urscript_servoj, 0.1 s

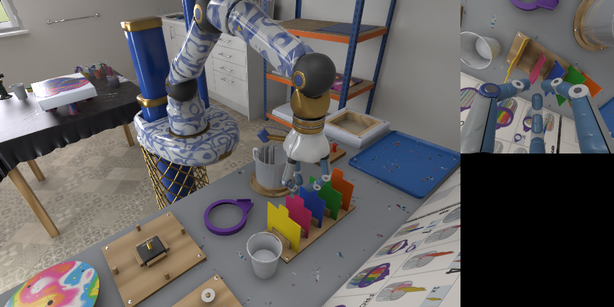R joints 0 39 -6 72 4 69 -93, 614 -33 156, 0 -1 -100, 4 100 -1, 19, tips 0 -21 145, 14 8 144, -13 8 144. Torso joints 508. Camera 887 -426 570, -66 49 -56, 63 77 -7
servoj([-0.0030, 0.6785, -0.1019, 1.2538, 0.0624, 1.2112, -1.6284])
rq_move(222)
set_thumb([0.000, -0.021, 0.145])
set_index([0.014, 0.008, 0.144])
set_middle([-0.013, 0.008, 0.144])
set_torso([0.508])

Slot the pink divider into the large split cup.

servoj([-0.0013, 0.6841, -0.1011, 1.2605, 0.0627, 1.1979, -1.6301])
rq_move(215)
set_thumb([0.000, -0.019, 0.147])
set_index([0.015, 0.009, 0.147])
set_middle([-0.014, 0.009, 0.147])
